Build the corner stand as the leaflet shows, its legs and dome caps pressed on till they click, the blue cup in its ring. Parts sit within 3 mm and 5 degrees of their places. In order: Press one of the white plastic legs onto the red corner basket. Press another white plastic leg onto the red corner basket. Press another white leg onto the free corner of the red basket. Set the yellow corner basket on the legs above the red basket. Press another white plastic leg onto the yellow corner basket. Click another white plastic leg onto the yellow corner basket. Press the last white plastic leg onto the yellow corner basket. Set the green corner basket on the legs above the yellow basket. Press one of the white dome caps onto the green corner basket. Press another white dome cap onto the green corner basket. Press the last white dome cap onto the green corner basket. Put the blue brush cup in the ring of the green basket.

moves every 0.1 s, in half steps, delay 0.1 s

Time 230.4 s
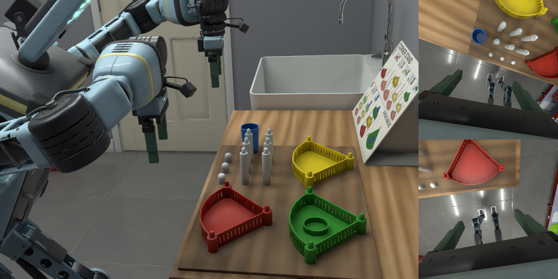C524 R462612491500600500492500400110e440569418 L498601580500600500492500400110e444561633

hold
R500494500e504508500 L500494500e503506502
R500482500e510514504 L500480500e511514502
R500468500e510510506 L500466500501500498500e513510501
R500454500499500497500e509500508 L498452499499500497500e511498497
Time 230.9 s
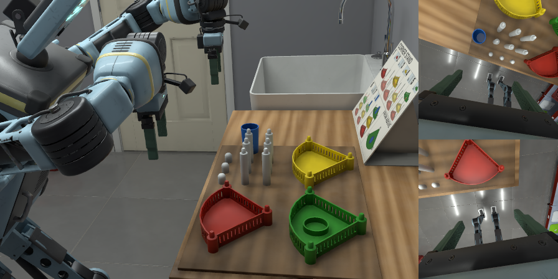C524 R462609491500600500492500400110e441570418 L498598580500600500492500400110e445562633

R500448500e505490510 L498446499e509490496
R497450501e502482508 L498448499e507484493
R500454500e497476508 L500452500e503476492
R498460499e496474507 L500460500e500472493
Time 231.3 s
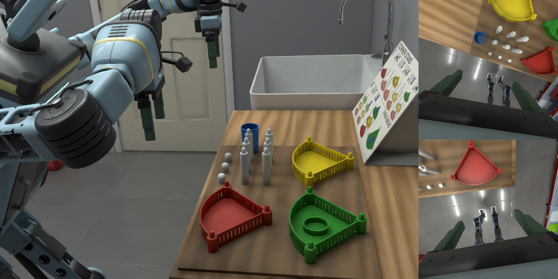C524 R462598491501600500493500400110e442568420 L497587580502600499492500400110e447560632

R500460500e492470505 L500460500501500498500e497470493
R500458500e491468506 L500456500e495468492
R500456500e490468508 L500456500e496468491
R500464500e489472507 L501464498e495472490
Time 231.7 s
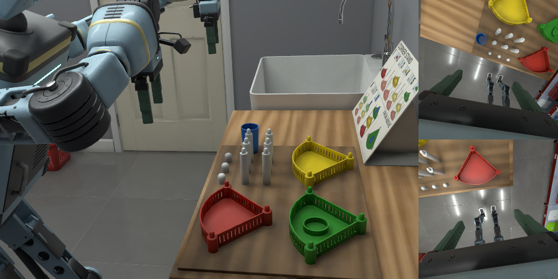C524 R462587491501600500492500400110e440560422 L497576580502600500492500400110e446551630

R500472500e487476506 L503474499e493474489
R502484501e484482507 L503486499501500503500e493478489
R503500499501500503500e492500505 L503502499e499498490
Re499510502 L503508499
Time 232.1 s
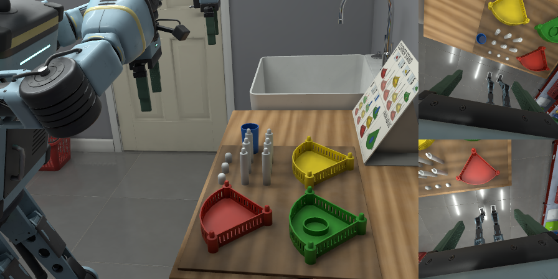C524 R462583491501600500493500400110e438556423 L497572580501600500492500400110e445547628

R501506498
hold
R497496501 L497494501500500500500
hold
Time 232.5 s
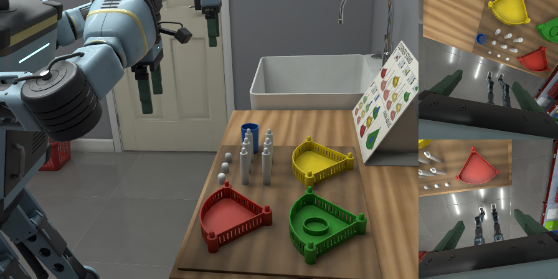C524 R462584491500600500493500400110e438558423 L498573580500600500492500400110e445548627

B505497498
B516491495
B528485491
B539479488
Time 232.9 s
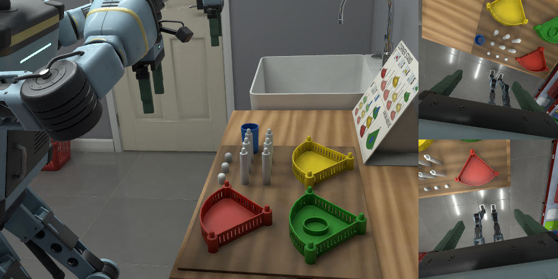C524 R465584488501600500492500400110e439558421 L501573576501600500491500400110e449548625

B547474485
B552471484
B554471483
B553471483
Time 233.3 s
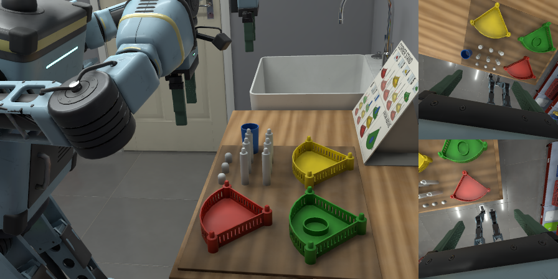C524 R484584469500600500487500401110e453558405 L524573556500600500486500401110e471548609

B549473484
B542477486
B534481489
B523487493
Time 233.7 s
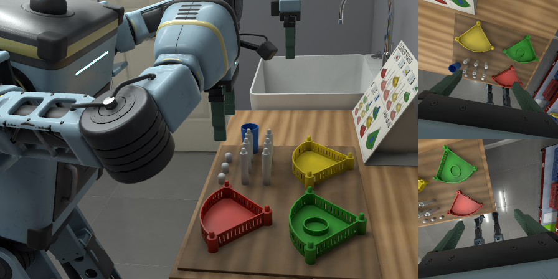C524 R501584450500600501482501402110e468558387 L545573535500600501482500402110e495548590

B511494497
hold
hold
B496502501
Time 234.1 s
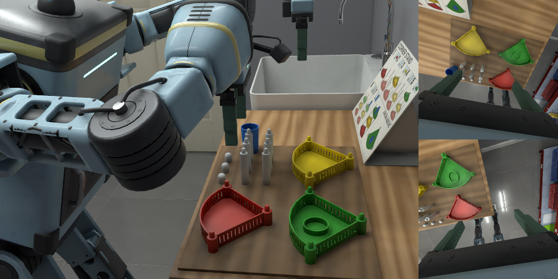C524 R504584447500600500482500402110e472558382 L549573531500600500481500402110e502548584

B491504503
hold
hold
hold
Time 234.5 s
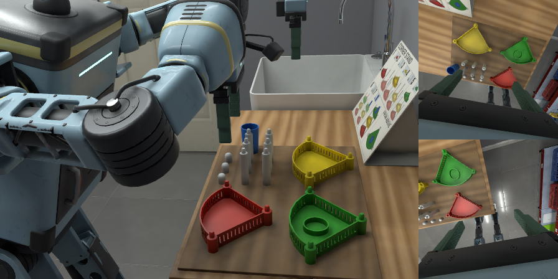C524 R501584449501600500482500402110e470557384 L546573534501600500482500402110e499548586

hold
hold
hold
hold
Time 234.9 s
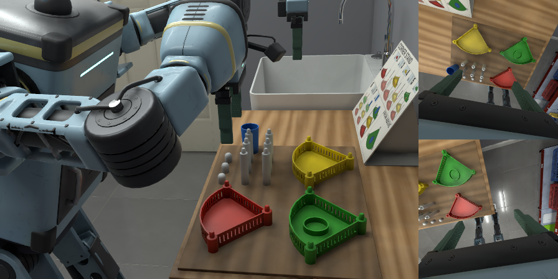C524 R502584448500600500482500402110e470558384 L547573533500600500482500402110e500548586

hold
hold
hold
hold
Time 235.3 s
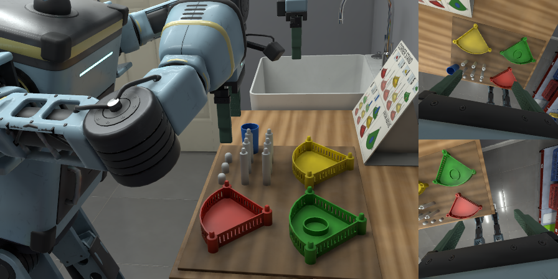C524 R502584448500600500482500402110e470558384 L547573533500600500482500402110e500548586

hold
hold
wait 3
B498501501
B496502501
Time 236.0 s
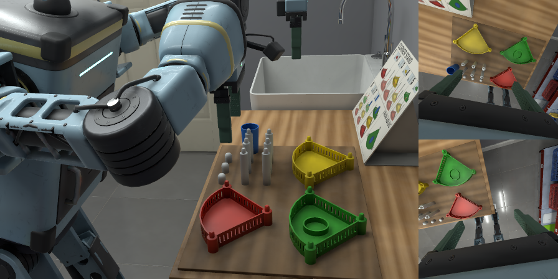C524 R502584449500600500482500402110e470557384 L547573533500600500482500402110e500548586

B495503501
B496502501
R494500494 L494510501 B502499500
R483504475e479488470 L485532502e489500526
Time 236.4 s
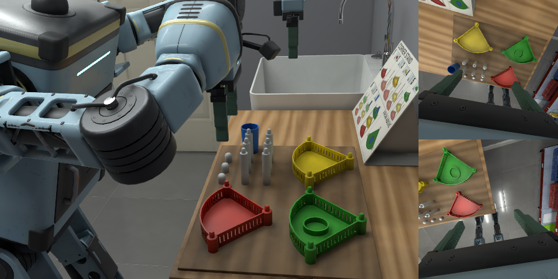C524 R500584450500600500482500402110e469557385 L545573535500600500482500402110e498548588

R470506450e457474447 L475556503502500501488e478494543
R448504437e434462428 L458576511e473502551
R432502432e421464422 L443584519497500501480e473522554
R431506426e418486428 L443592516e475538551
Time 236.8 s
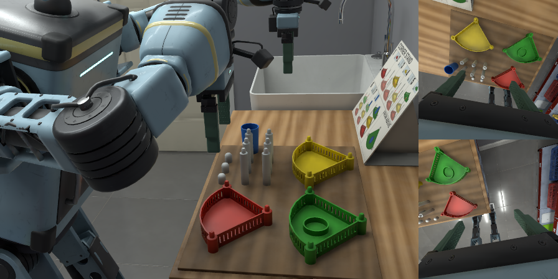C524 R495585440500600500482500402110e461553374 L541584535501600501482501402098e495548594

R438508421e419508433 L449596513499500502478e478542543
R441504421e413512439 L452592513e477538537
R437506423 L447594514500500500478e476540535
R434504424 L447588514e475536532
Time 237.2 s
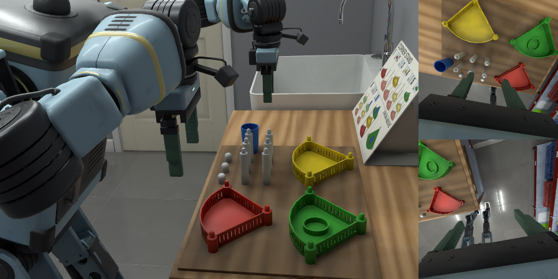C524 R480587424500600501482501402110e443552359 L529605539500600500482500402062e490557604

R434508424 L447594514499500502500e478536528
R437508423 L449592513
R437506423 L452584513
R436506425 L461568509
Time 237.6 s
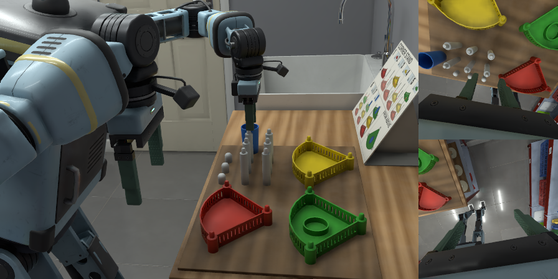C524 R466588407501600501482501402110e420556349 L518625542500600500482500402044e484565611

R440506430 L474546507
R452504444 L488520504
R469504462 L497506501
R487502483
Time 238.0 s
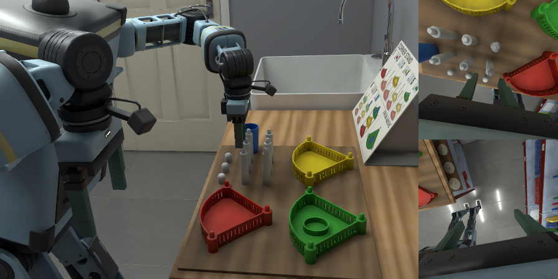C524 R454589392501600501482501402110e396559347 L512636543501600500482500402044e482569613

hold
hold
L509520496
L517546492
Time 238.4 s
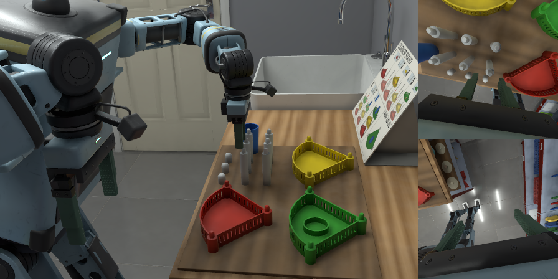C524 R452589390500600500482500402110e393560347 L512636543501600500482500402044e482570613

L511572493
L504584498
L499576502e506528487
L498554499e506516490
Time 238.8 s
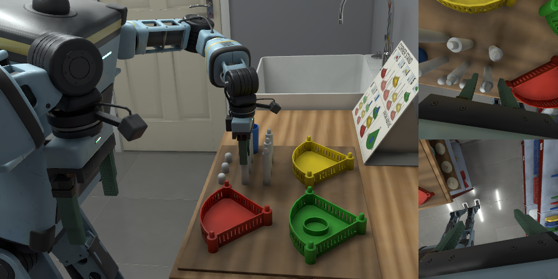C524 R452589390500600500482500402110e393560347 L514650542500600501482501402044e484575610

L500528500
hold
hold
L498498499500500500460
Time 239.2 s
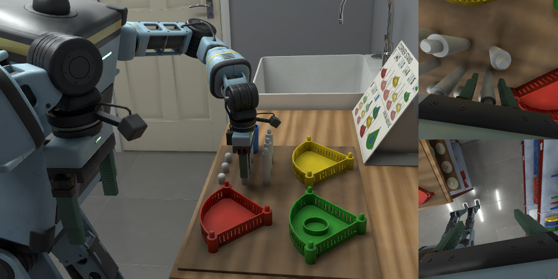C524 R452589390500600500482500402110e393560347 L514657542500600501482501402044e485577609

L498500499500500500460
L500500500500500500461
hold
L500500500
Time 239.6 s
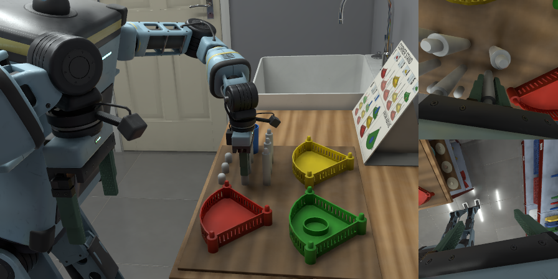C524 R452589390500600500482500402110e393560347 L514657542501600500482501402021e485577609

hold
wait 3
L499472497
L497444489
L489430465
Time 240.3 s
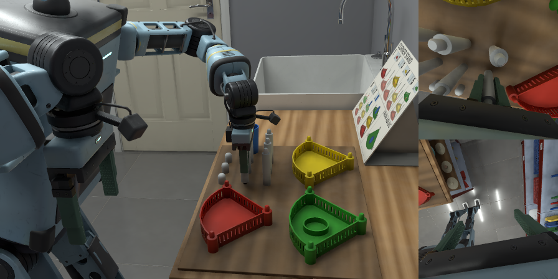C524 R452589390500600500482500402110e393560347 L514653541501600500482500402021e485577609

L478436437
L472452412502502501500
L470472401
L465488398e551502414
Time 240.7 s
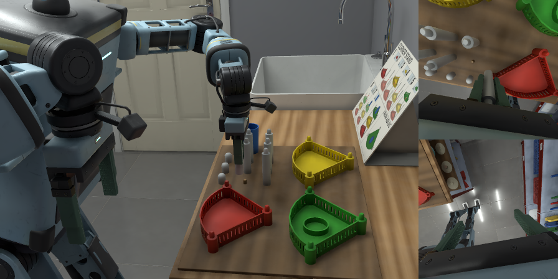C524 R452589390500600500482500402110e393560347 L508641524500600501481501402021e494574598

L466496396
L466502396
L466506396
L466504396
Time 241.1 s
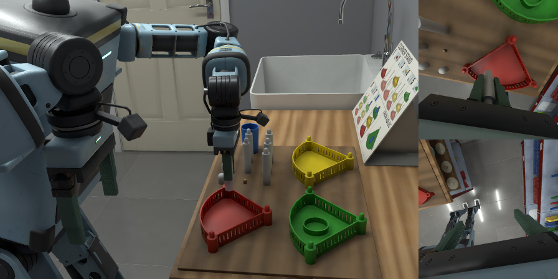C524 R452589390500600500482500402110e393560347 L501641503500600501481501402021e501575582

L466504396
L466504396
L469504398
L473502415
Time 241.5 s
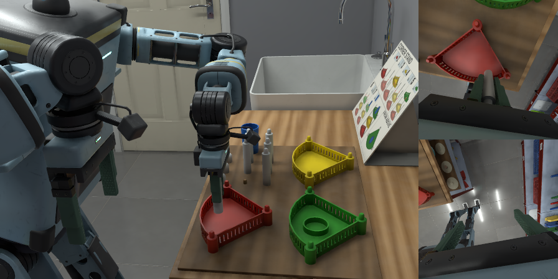C524 R452589390500600500482500402110e393560347 L493642478500600501481501402021e505579553

L480502438
L490502468
hold
hold
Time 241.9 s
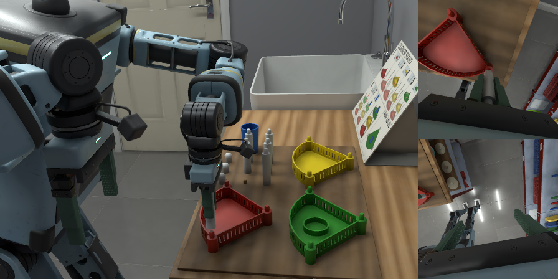C524 R452589390500600500482500402110e393560347 L490642469500600500481500402021e504580544

hold
hold
hold
L499504497
L500510496501498498500
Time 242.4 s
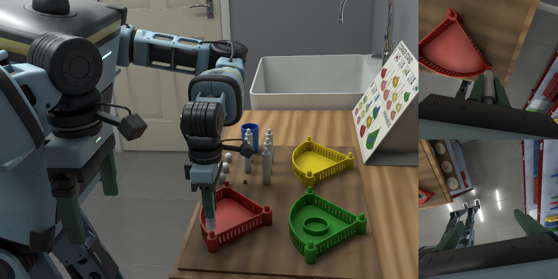C524 R452589390500600500482500402110e393560347 L491642469500600500481500402021e504580545

L500516496
L501518498498500499500
L500520500
L499520502
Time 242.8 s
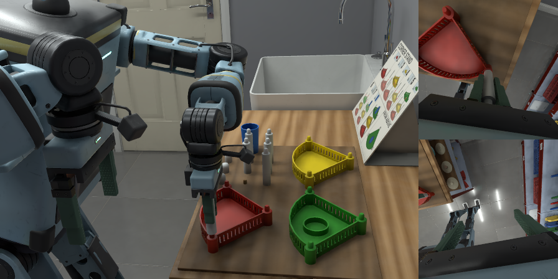C524 R452589390500600500482500402110e393560347 L491646468501600500482500402021e504582544

L500520500
L500520500
L500520500
L500526500
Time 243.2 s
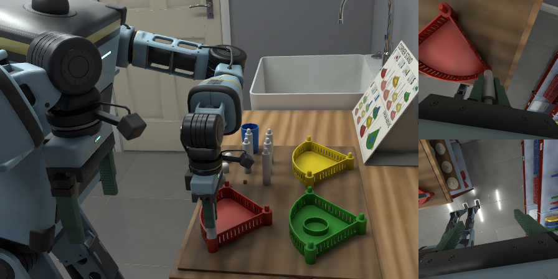C524 R452589390500600500482500402110e393560347 L491648469501600500482500402021e504583544

hold
hold
hold
L502512501
L502502501500500500523
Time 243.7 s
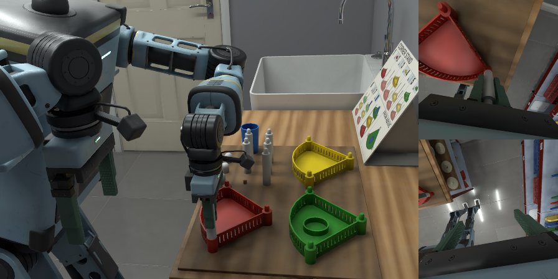C524 R452590390500600500482500402110e393560347 L490648469501600500482500402021e504584544

R501498498 L500500500
hold
hold
hold
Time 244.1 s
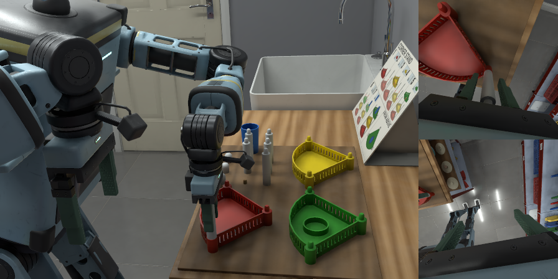C524 R452589390500600500482500402110e393560347 L490648469501600500482501402044e504584543

hold
L502474501
L502446501
L502420504
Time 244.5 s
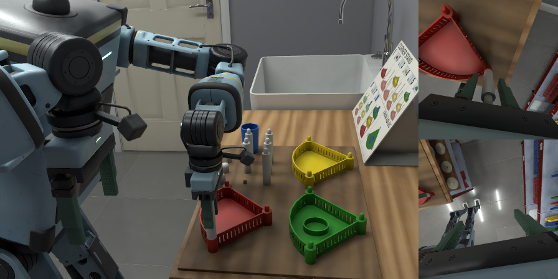C524 R452589390500600500482500402110e393560347 L491644469501600500482500402044e504583544

L505410510
L515414526
L524434545
L536470567
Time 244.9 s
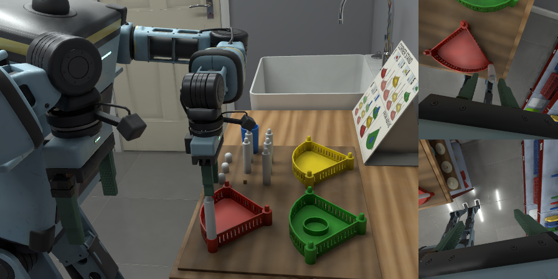C524 R452589390500600500482500402110e393560347 L493626473501600500482500402044e506573547

L545502582e500490587
L548518589
L548518589
L546520588
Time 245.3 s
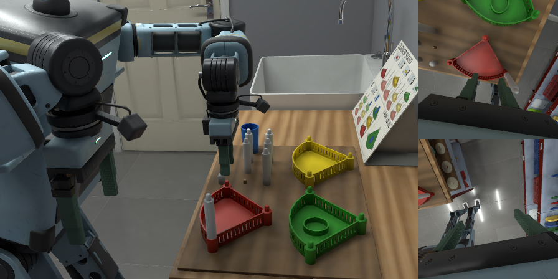C524 R452589390500600500482500402110e393560347 L503626491501600500482500402044e506570565

L546520588
L548518589
L548518589
L549518587
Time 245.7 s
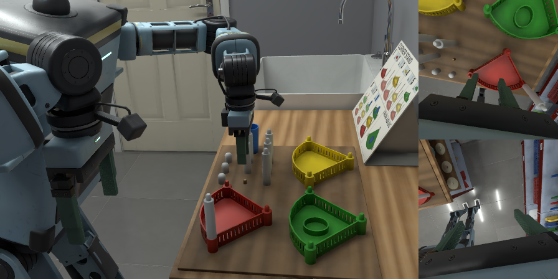C524 R452589390500600500482500402110e393560347 L513630510501600500481500402044e501571584

L549518587
L548518589
L548518586
L539514569e475494536
